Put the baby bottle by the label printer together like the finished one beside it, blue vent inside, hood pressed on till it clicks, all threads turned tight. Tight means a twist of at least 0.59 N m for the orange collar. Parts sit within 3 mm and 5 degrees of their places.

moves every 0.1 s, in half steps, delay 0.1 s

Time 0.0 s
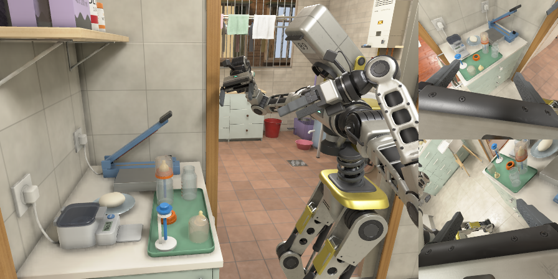C518 R524554533488562422411528536110e564572613 L550542431426552542559522577110e610574373

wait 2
L498500500502500500500
L494498498
L492498499504498498500
L488498499506498498500e490502501
L484498497508498497500e486508501
L482498497510498497500e488508501
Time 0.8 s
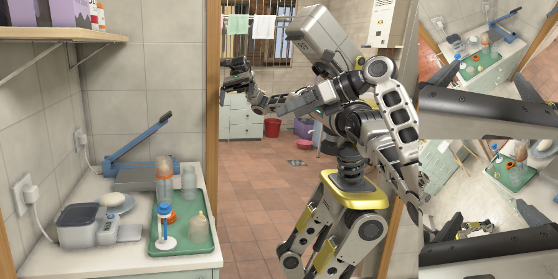C518 R524554533488562422411528536110e564572613 L548542431426551543559519578110e609574374

L478498497512498495500e486506501
L474498496512498495500e484504501
L470500496514498495500e484504503
L466502496514496493500e480504503
L464502498514496493500e478504503
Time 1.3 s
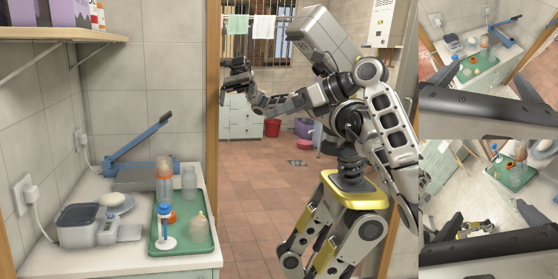C518 R524554533488562422411528536110e564572613 L542541430427549548558508581110e605576374

L460504499514496493500e476504504
L456506499515494491500e474502504
L452510501515494489500e472500504
L450512501513494489500e472500504
L448514503511494489500e472500504
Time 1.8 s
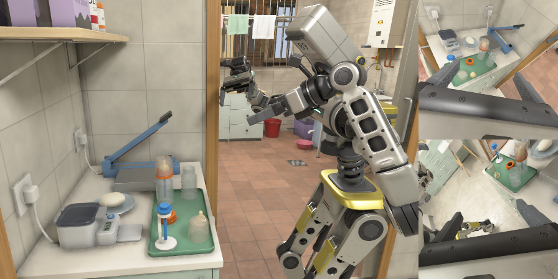C518 R524554533488562422411528536110e564572613 L530543430429549551554492583110e598576375

L446518504509492489500e470498506
L444522506509492487500e468498506
L444526508509492487500e470494506
L442528508505492488500e468492506
L442532508503490488500e470492506
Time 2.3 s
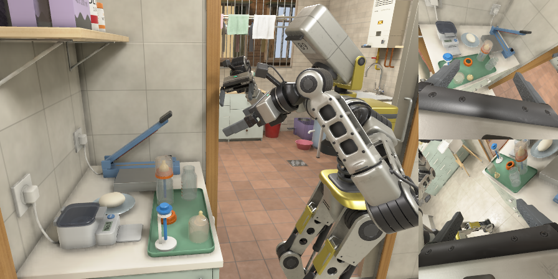C518 R524554533488562422411528536110e564572613 L515548431432552551547478585110e590575376

L445534510501490486500e468486506
L447536510499490486500e470486506
L448538505499488488500e474486506
L450542503497488490500e476482506
L452542501493488490500e476482506
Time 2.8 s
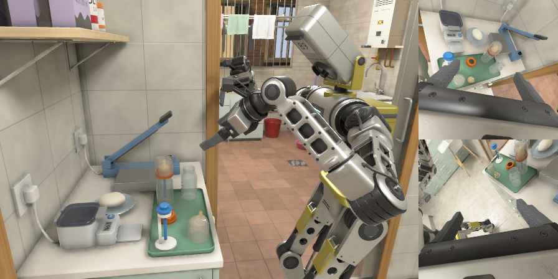C518 R524554533488562422411528536110e564572613 L500558434434560545535472589110e581572378

L454540499491488491500e476480506
L458540495491488491500e478478505
L461540491490486493500e480478505
L463538486490486495500e482476505
L465536484488488495500e484480505
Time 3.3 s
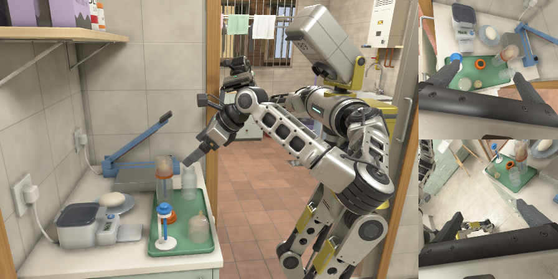C518 R524554533488562422411528536110e564572613 L487569433435569532522477595110e575566380

L469534482488488495500e482480507
L473530480488488495500e486480505
L476526475488488497500e490478503
L478524475488490499500e492480503
L480520475488490499500e494486502
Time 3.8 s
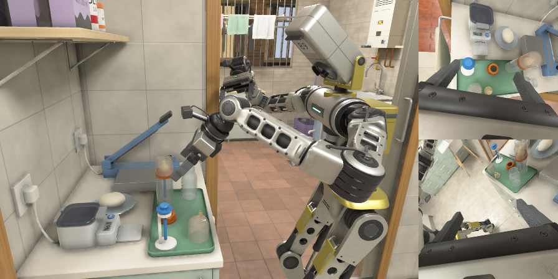C518 R524554533488562422411528536110e564572613 L478579427436575515509488599110e571559381

L484518477490492499500e494486502
L486514477490492499500e496482500
L489512479492494501500e498484500
L491508483494494500500
L495506484494494500500
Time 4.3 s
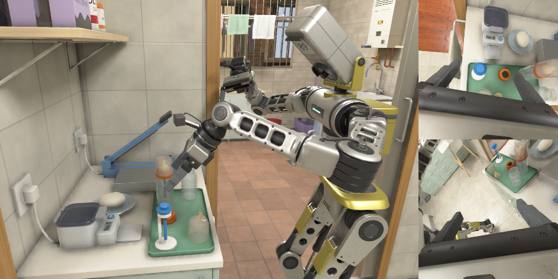C518 R524554533488562422411528536110e563572613 L474583421436576504503497600110e570556382

L497506490
L498504494
L498502498498500500500
hold
hold
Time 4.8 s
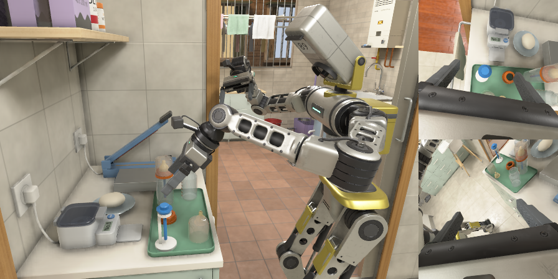C518 R524554533488562422411528536110e564572613 L473584419435576500500500600110e569556382

hold
R497506490498502504460 L500506500500500500460
R492514476495504510460 L498516500500500502460e504500498
R485526457491508519474 L496530500500500504460e508502495
R472534446486512527500 L494536500501500508466
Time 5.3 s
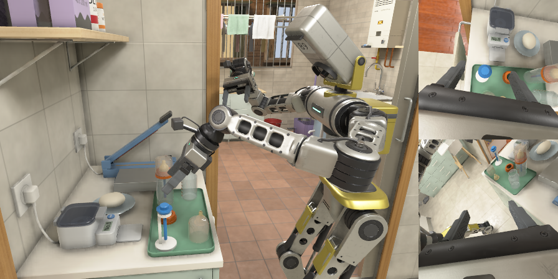C518 R523556529483559421410524538070e564575613 L473586419435576500500500600066e570556382

R447540453482516535500 L494532498
R424544467481518539500 L496520498500500504500
R416550477482516533500 L498510500
R422558479486512525500
R438570470491506517500
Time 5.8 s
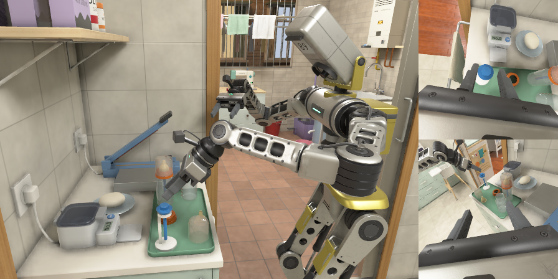C518 R506568519457537418412503548069e569591608 L472592419432573500500500600040e571558381

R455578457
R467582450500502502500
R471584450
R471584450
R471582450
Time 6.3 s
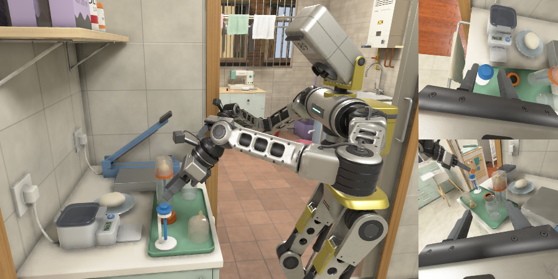C518 R495589507453533418413500549069e568602596 L472592419432573500500500600040e571558381

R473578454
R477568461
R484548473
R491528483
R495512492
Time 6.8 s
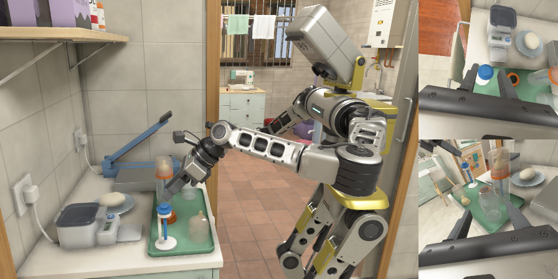C518 R489606497453533418413500549069e567607588 L472592419432573500500500600040e571558381

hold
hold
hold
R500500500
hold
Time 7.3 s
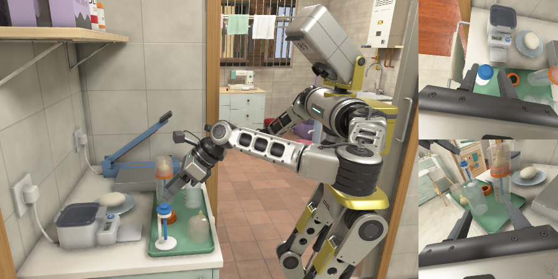C518 R488608496453533418413500550069e567608587 L472592419432573500500500600040e571558381

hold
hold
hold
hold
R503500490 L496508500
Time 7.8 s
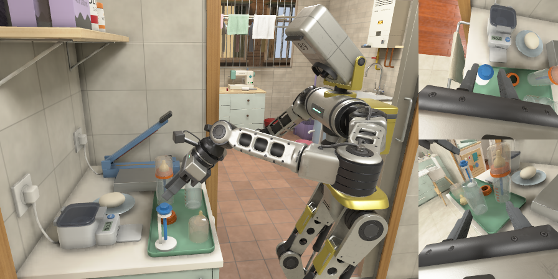C518 R488608496453533418413500550069e567608587 L472592419432573500500500600040e571558381

R506500476 L494518498
R511502455 L490530499
R512504437 L486536499
R503510422 L486532501
R493516418 L490524501
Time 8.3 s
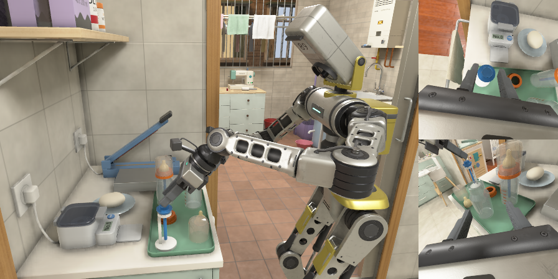C518 R491608484453533418413500550069e564610577 L469599418432573500500500600040e569561382

R483516431 L496512500
R479516447
R480514465
R486510477
hold
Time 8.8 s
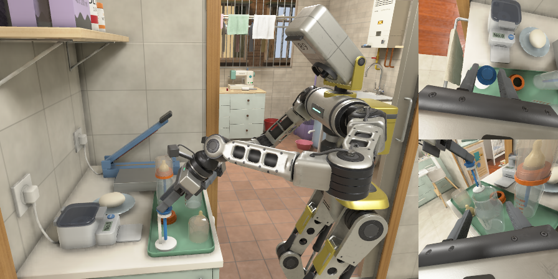C518 R486613470453533418413500550069e560610566 L468601419432573500500500600040e569561383

R498500498
R500500502500500498482 L500500500500500500481
R500500500
hold
hold
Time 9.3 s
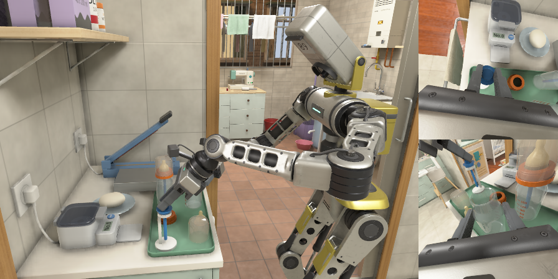C518 R485613468453533418413500550057e560610564 L468601419432573500500500600024e569561383

hold
R500500500500500502494
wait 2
L500488500
L500470500500502500500
L500444500500506500500
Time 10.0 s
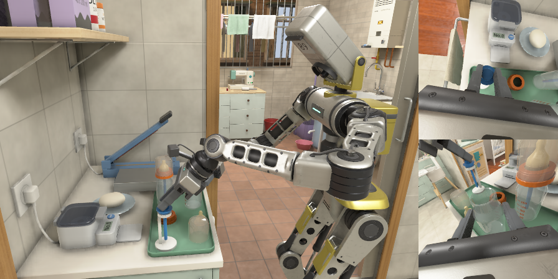C518 R485613468453533418413500549057e560610565 L468599419432573500500500600024e569560383

L500422500500510500500
L500404500500512500500
L502400506500512500500
L506410528500514500500
L513426551500514500500
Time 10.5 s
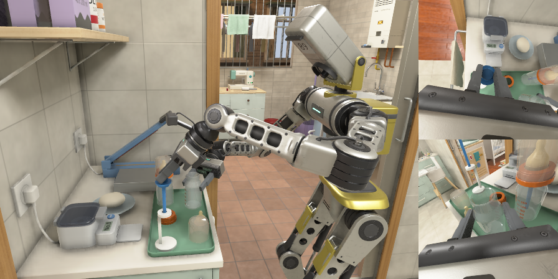C518 R485613468453533418413500550057e560610565 L469579419432573506509500600024e568555383

L521458577500514500500e485480511
L528486594500512500500e479486515
L531500602500512500500e477492518
L531502604500512500500
L531502602500512500500
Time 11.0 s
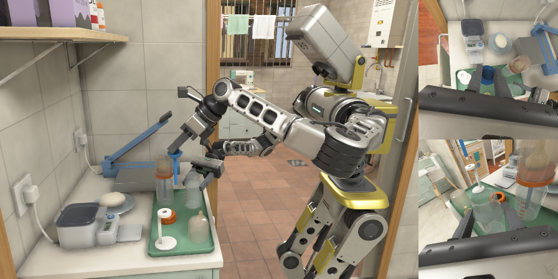C518 R485613468453533418413500550057e560610565 L476568443433573515522500598024e561550388

L531504602500512500500
L528512598500512500500
L526530591500512498500
L518562559
L508588526502504500500
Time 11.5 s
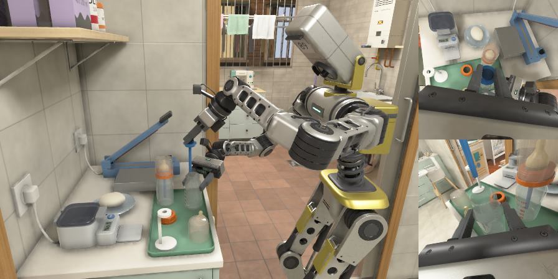C518 R485613468453533418413500550057e560610565 L483572467435573521532500595024e554551395

L502596506e506538496
L500586500e508530493
L500562500
L500538500
L500516500
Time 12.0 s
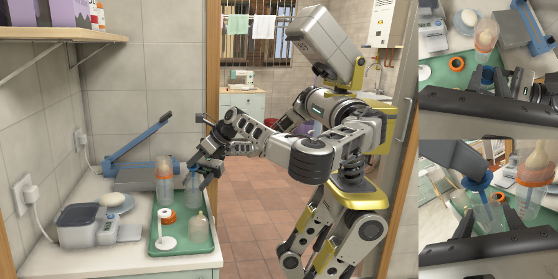C518 R485613468453533418413500550057e560610565 L484595471436573523533500594024e554560395

hold
L500500498
hold
L500500500
hold
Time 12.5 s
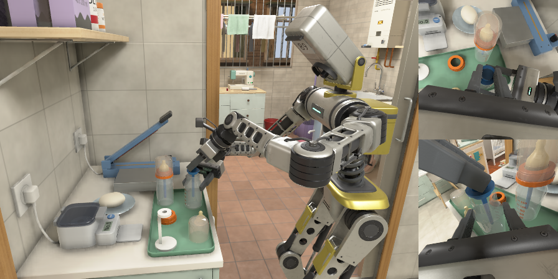C518 R485613468453533418413500550057e560610565 L484596471436573523533500594024e554561395

L500502500
L500504500
L500508500
L500514502
L500514500
L500510500
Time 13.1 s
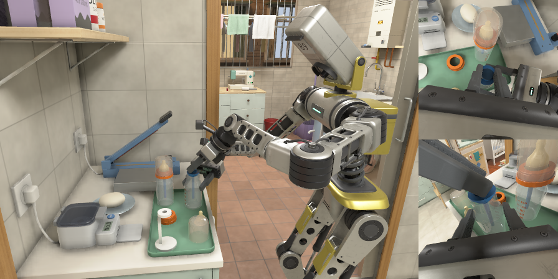C518 R485613468453533418413500550057e560610565 L484598471436573523533500594024e554562395

L500506500500500500516
hold
hold
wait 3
L504492498500496500500
L508482493498492500500
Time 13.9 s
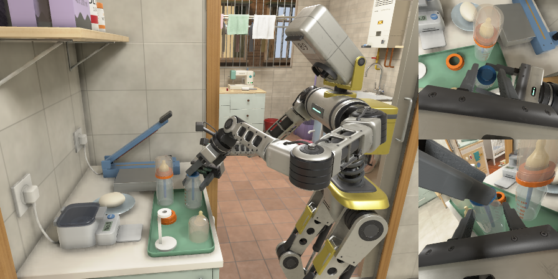C518 R485613468453533418413500550057e560610565 L484599471436573523533500594040e554562395

L517480479498486498500
L526490462500480496500
L532514444500474496500
L533538430500472496500
L533550424500472496500
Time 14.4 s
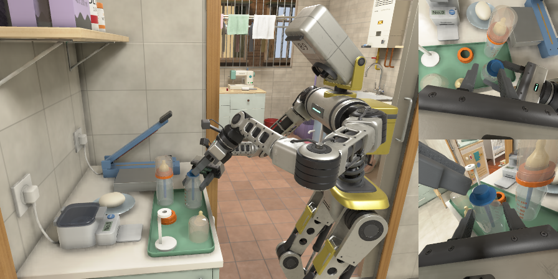C518 R485613468453533418413500549057e560610565 L491599461434575511516500599040e560562389

L529552428500474496488
L516554445500476496500e525512484
L504556464498480496500e508510495
L495544480498488496500
L493528492500494498500
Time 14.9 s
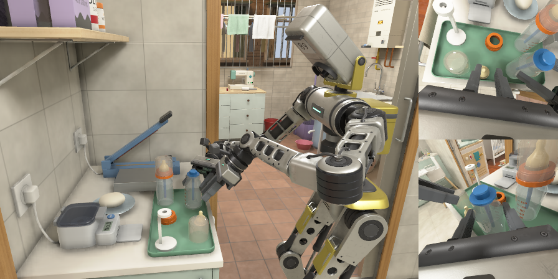C518 R485613468453533418413500550057e560610565 L495612446436577497495500600028e566565385

L496512498
L498504500
hold
hold
L496506502
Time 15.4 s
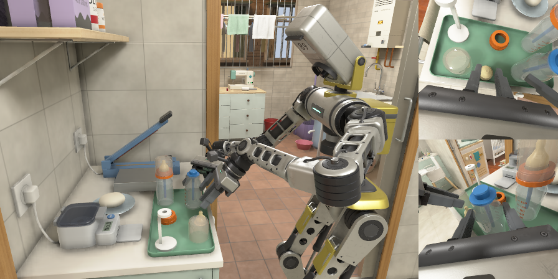C518 R485613468453533418413500550057e560610565 L494616445437577495492500600028e566567386

L494514502
L490526501
L488532501
L490528499
L492518499
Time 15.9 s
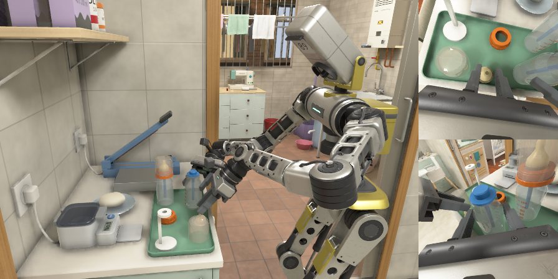C518 R485613468453533418413500549057e560610565 L492622445437577495493500600028e564569387

L496510500
hold
hold
L500498500500500500481
hold
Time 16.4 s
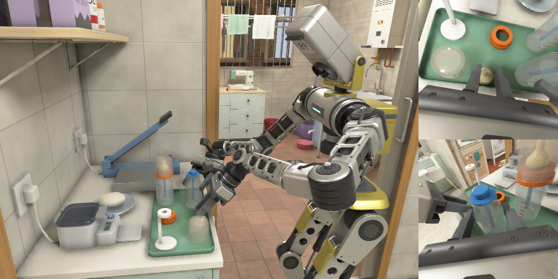C518 R485613468453533418413500549057e560610565 L491623445437577495493500600028e564570388

hold
hold
hold
hold
L500490500500502500500
L496476500500504500500
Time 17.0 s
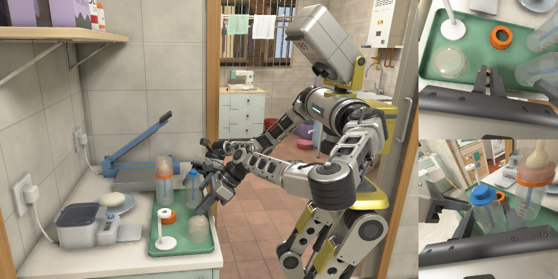C518 R485613468453533418413500549057e560610565 L491623445437577495493500600009e564570388

L484454505500510500500
L471440510500514500500
L451434515500516500500
L435436520500518500500
L434432528500520500500e464468526
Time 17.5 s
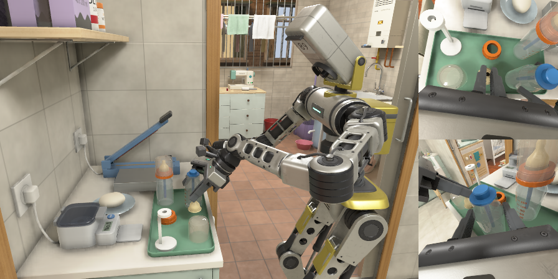C518 R485613468453533418413500550057e560610565 L485610447437577501502500600009e562565388

L446428536500520500500
L475424548500520500500
L506424556500522500500
L530428560500522502500
L544442559500518502500
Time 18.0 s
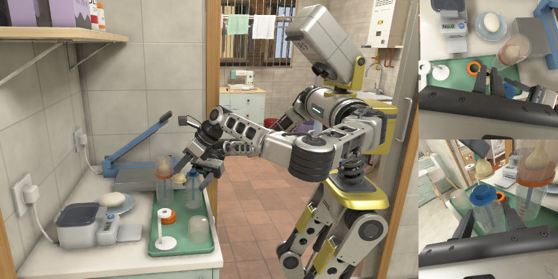C518 R485613468453533418413500549057e560610565 L475591459438578514522500598009e554557395

L543480551500514500500
L533518538500512500500
L517534519
L504528506
L500516500
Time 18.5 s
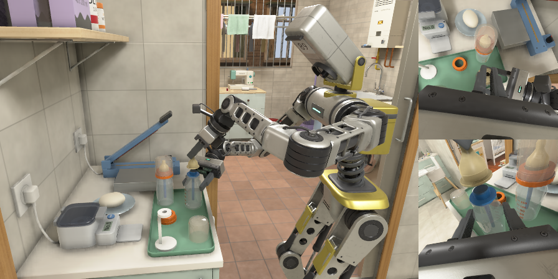C518 R485613468453533418413500549057e560610565 L484588471440577521534501594009e552557397

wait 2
L500500500
hold
L500504500
L498508502
L498512502
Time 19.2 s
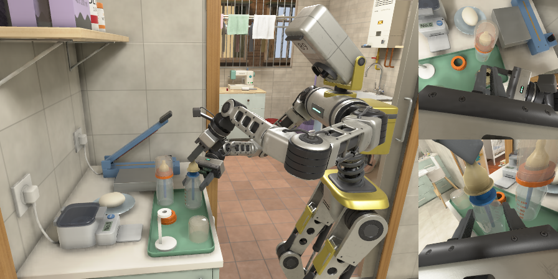C518 R485613468453533418413500549057e560610565 L484589471440577521534501594009e552557397

L500516500
L500514500
L500510500500500500519
hold
hold
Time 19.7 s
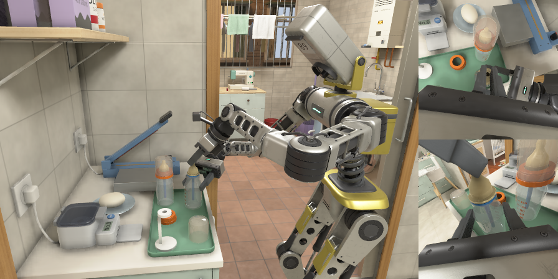C518 R485613468453533418413500549057e560610565 L484593471440577521534501594015e552559397

hold
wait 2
L504490498502494496500
L508480495503488492500e496478502
L513468491503478486500e492472507
L513462485505466480500
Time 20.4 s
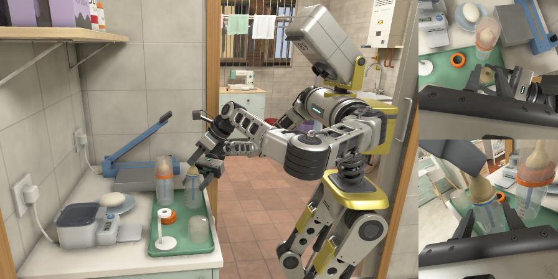C518 R485613468453533418413500549057e560610565 L485591470441579520530498595028e552557397

L494474474506458474500
L474494464508454471500
L457512455508452471500
L449524451508454471538
L445530451508454471500
